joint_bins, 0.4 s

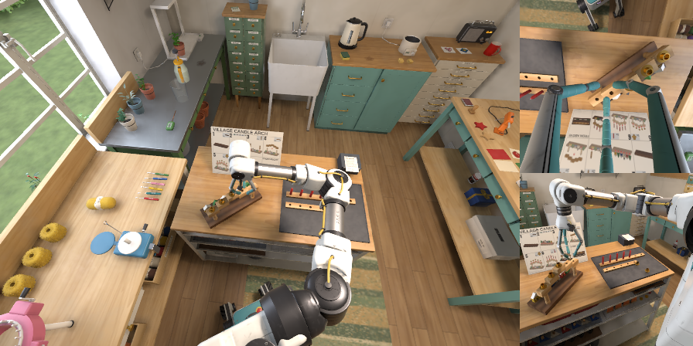R joints 74 44 -71 113 81 -101 32, 555 -166 252, 1 0 -100, 83 56 1, 30, tips 0 -21 200, 19 10 200, -18 11 200. Torso joints 478. Base. Camera 55 -22 1174, 51 -23 -83, -40 -91 1

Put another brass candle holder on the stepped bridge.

119 181 135 165 138 137 115 44 128 128 128 128 128 128 128 128 128 128 128 128 128
